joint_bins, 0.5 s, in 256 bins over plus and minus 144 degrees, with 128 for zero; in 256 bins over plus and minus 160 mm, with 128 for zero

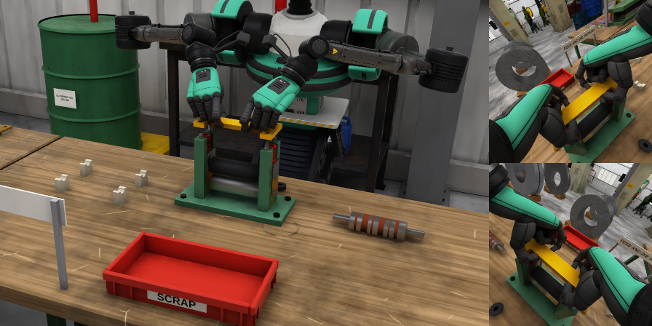R joints 101 46 -84 108 72 -59 57, 544 -36 188, 0 29 -96, 96 26 8, 17, tips 18 25 107, 17 68 109, 6 45 63, -10 43 56, -22 42 51. L joints 98 45 -80 107 73 -61 54, 546 39 190, -2 -28 -96, -96 29 -7, 17, tips 17 -24 107, 17 -67 108, 6 -45 63, -10 -43 56, -22 -41 51. Torso joints 234. Base. Camera 1677 408 637, -87 -30 -40, -34 94 3

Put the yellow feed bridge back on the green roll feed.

127 128 128 128 128 129 127 4 128 128 128 128 128 128 128 128 128 128 128 128 128 128 128 128 128 128 129 127 128 129 4 128 128 128 128 128 128 128 128 128 128 128 128 128 128 128 128 128 128 128
